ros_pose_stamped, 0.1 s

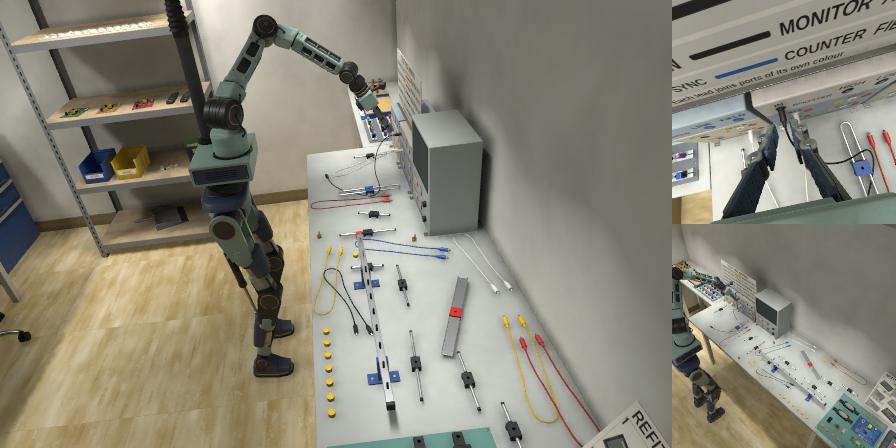R 643 209 210, 51 1 -86, 0 -100 -1, 22. Base. Camera 387 -1681 994, 0 84 -55, 99 -6 -10
pose: {position: {x: 0.6430, y: 0.2085, z: 0.2103}, orientation: {x: -0.964, y: -0.001, z: -0.266, w: 0.003}}
gripper: {position: 0.0223}
base: {forward: 0.0000, left: 0.0000, turn_left: 0.000}

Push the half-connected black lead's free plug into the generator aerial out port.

pose: {position: {x: 0.6062, y: 0.2081, z: 0.2369}, orientation: {x: -0.964, y: 0.000, z: -0.265, w: 0.002}}
gripper: {position: 0.0252}
